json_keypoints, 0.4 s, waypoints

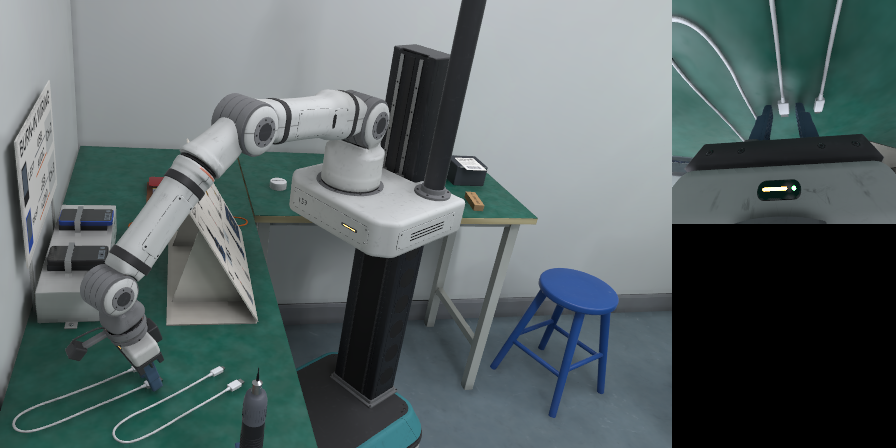R 675 123 21, -31 1 -95, -4 -100 0, 33. Base. Camera 1150 941 828, -67 -60 -44, -70 70 13
{"arm": {"points": [712.6, 121.5, 134.5, 675.9, 149.0, 20.5, 673.9, 96.5, 20.6]}, "base": [0.0, 0.0, 0.000]}

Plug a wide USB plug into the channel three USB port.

{"arm": {"points": [712.4, 121.5, 126.3, 676.1, 149.0, 12.2, 674.0, 96.5, 12.3]}}
